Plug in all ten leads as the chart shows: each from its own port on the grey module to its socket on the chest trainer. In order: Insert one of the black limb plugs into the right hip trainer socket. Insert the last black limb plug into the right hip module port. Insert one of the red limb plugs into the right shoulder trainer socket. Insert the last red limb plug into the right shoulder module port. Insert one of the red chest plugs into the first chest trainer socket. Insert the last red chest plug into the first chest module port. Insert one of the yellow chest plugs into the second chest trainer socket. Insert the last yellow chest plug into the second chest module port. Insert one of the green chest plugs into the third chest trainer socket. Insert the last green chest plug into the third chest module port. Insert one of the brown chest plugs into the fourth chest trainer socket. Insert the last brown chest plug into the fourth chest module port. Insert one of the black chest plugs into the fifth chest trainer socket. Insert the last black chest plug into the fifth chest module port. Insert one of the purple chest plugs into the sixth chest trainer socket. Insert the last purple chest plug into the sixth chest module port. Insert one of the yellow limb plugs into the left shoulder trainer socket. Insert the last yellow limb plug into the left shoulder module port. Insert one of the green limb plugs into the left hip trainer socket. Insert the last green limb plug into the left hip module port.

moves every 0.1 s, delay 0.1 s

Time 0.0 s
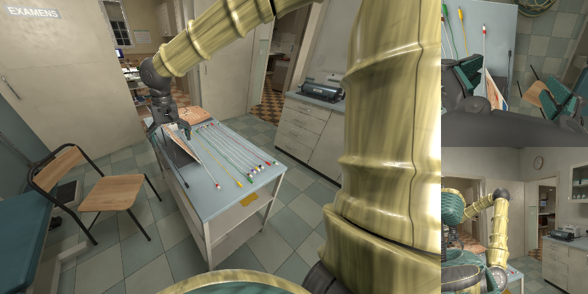C537 R458577366500600500408500461112e560470327 E478536

hold
E491501
E468504
E435508
E402512
E378515
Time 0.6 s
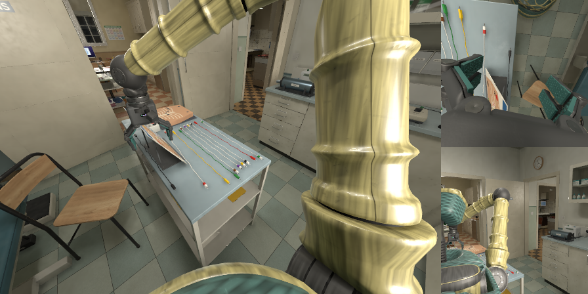C538 R436577356500600500415500447112e543469335 E468538

E366516
E369516
E386514
E416510
hold
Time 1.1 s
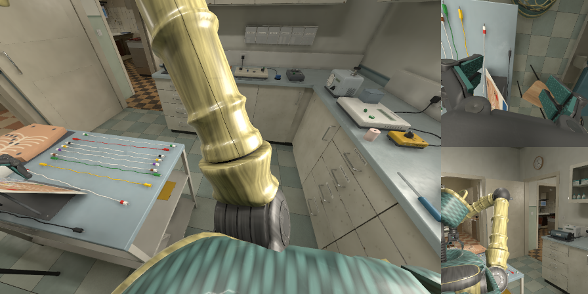C543 R371575286500600500467500406112e468468336 E429542

hold
hold
hold
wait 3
R500499500
R500493500e500493500
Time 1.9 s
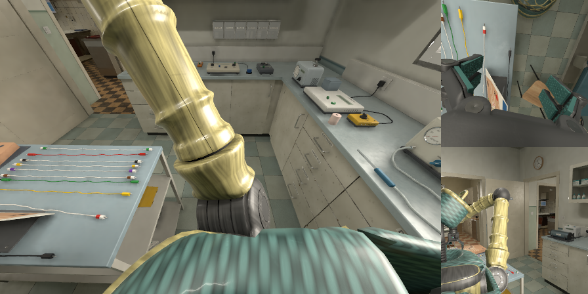C543 R366575270500600500478500402112e456467332 E423543

R500485499e500485500
R500479499e500480500
R501479499e500479500
R500482500e499480500
R500490500e499488500
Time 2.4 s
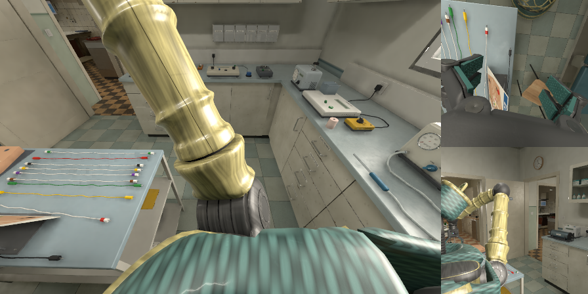C543 R366574270500600500478500402112e457468332 E423543

R500497500
hold
hold
hold
hold
B500500498
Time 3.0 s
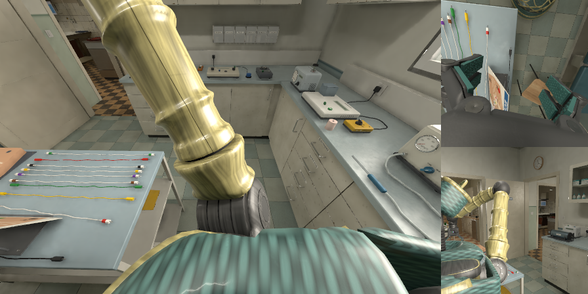C543 R366575270500600500478500402112e456467332 E423543

B500500493
B500500486
B500500479
B500500471
B500500465
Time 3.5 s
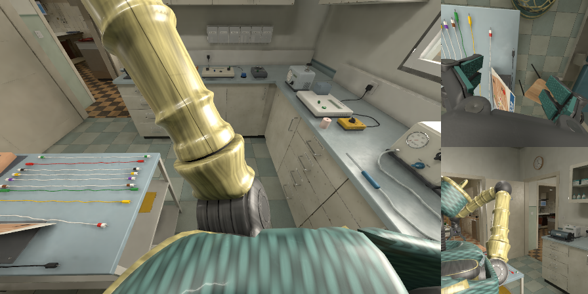C543 R366575270500600500478500402112e456467332 E423543

R501500501 B500500459
B500500452
B500500446
B500500441
R500499500 B500500437
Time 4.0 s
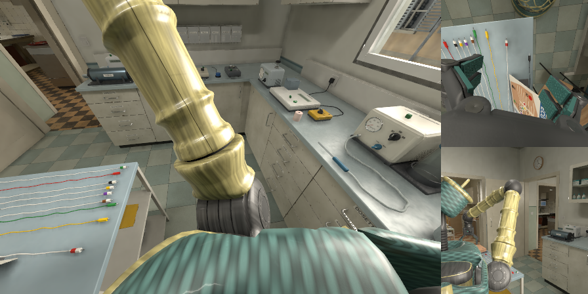C543 R366575270500600500478500402112e459467333 E423543

B500500432
B500500428
R501500500 B500500425
R501500500 B500500422
B500500419
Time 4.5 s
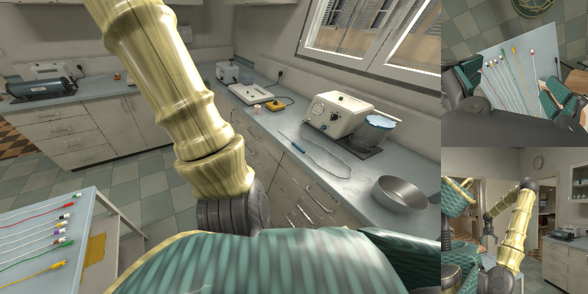C543 R366575271500600500478500402112e457467332 E423543

B500500417
B500500417
B500500417
B500500417
B500500417
